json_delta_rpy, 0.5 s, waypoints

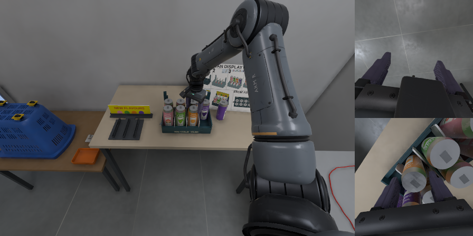R 318 -706 965, 0 0 -100, 96 -29 0, 61. L 584 153 746, 0 0 -100, 0 -100 0, 94. Base. Head -70 45. Camera 187 -77 1522, 24 -67 -71, -94 -34 0

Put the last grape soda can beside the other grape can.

{"right": {"position": {"x": -57.5, "y": -56.8, "z": 50.8}, "rotation": {"roll": 0.0, "pitch": 0.0, "yaw": -15.0}, "grip": 0.74}, "left": {"position": {"x": 0.1, "y": -0.2, "z": 0.6}}, "base": {"forward": 0.2, "left": 0.0, "turn_left": 0.0}}
